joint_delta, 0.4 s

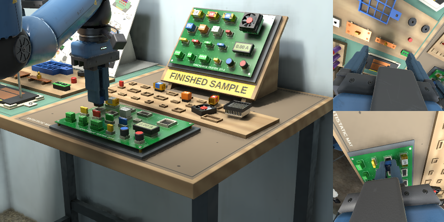R joints -14 -3 109 0 -106 -71, 404 -134 874, 0 0 -100, 100 -9 0, 15. L joints -5 16 101 0 -111 13, 532 174 957, 9 -1 -100, 14 -99 2, 94. Torso joints 747. Base. Camera -413 -874 1217, 78 53 -33, 56 -83 -2

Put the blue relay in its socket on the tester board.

R499500489500512502486 B500500500
